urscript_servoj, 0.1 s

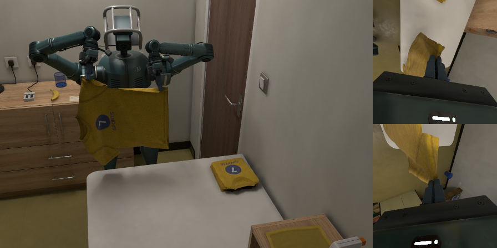R joints 146 43 -95 108 -77 105 -44, 401 -206 1348, 57 -20 -80, 81 30 50, 3. L joints 131 39 -87 117 -78 100 -11, 391 136 1259, 49 9 -87, 87 -1 49, 3. Torso joints 432. Base. Camera 2067 -180 2077, -83 23 -51, 24 97 3
servoj([2.5559, 0.7530, -1.6521, 1.8837, -1.3477, 1.8327, -0.7628]) # right
rq_move(247) # right
servoj([2.2846, 0.6786, -1.5099, 2.0472, -1.3616, 1.7488, -0.1964]) # left
rq_move(247) # left
set_torso([0.432])
set_base([0.000, 0.000, 0.0000])

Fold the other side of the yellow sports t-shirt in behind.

servoj([2.5571, 0.7537, -1.6515, 1.8851, -1.3477, 1.8333, -0.7630]) # right
rq_move(255) # right
servoj([2.2858, 0.6788, -1.5095, 2.0483, -1.3610, 1.7495, -0.1944]) # left
rq_move(254) # left
